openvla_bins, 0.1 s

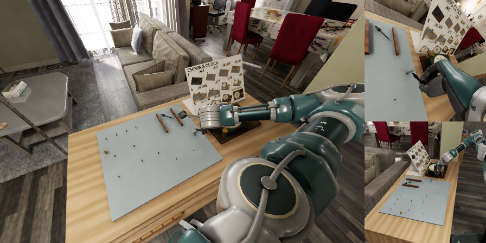R 105 43 685, 0 69 73, 23 -71 67, 6, tips 15 35 124, 23 57 126, 7 55 126, -10 41 58, -22 40 53. Base. Head -49 47. Camera 640, 0 -68 -73

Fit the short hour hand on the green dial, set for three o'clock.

135 122 129 129 138 138 0 128 128 128 128 128 128 128 128 128 128 128 128 128 128 128 128 128 128 128 128
